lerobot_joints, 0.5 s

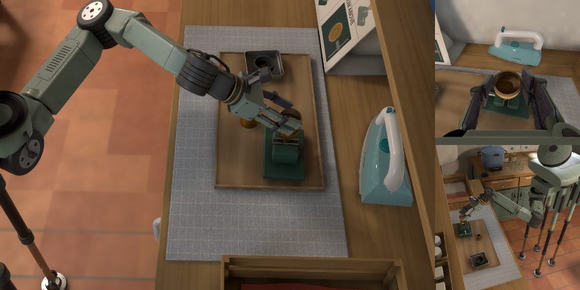R joints -49 103 70 112 116 73 -60, 836 -106 167, 80 -14 -59, -17 -98 0, 55. Torso joints 618. Base. Camera 462 -837 1101, 17 58 -79, 96 -26 1
{"j1.pos": -48.8, "j2.pos": 103.3, "j3.pos": 70.0, "j4.pos": 112.4, "j5.pos": 115.7, "j6.pos": 73.4, "j7.pos": -60.0, "grip.pos": 46, "t1.pos": 617.5, "forward.pos": 0.0, "left.pos": 0.0, "turn_left.pos": 0.0}

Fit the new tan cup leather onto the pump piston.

{"j1.pos": -49.0, "j2.pos": 102.1, "j3.pos": 71.5, "j4.pos": 113.6, "j5.pos": 117.6, "j6.pos": 72.7, "j7.pos": -60.9, "grip.pos": 41, "t1.pos": 617.5, "forward.pos": -0.1, "left.pos": -0.1, "turn_left.pos": 0.0}
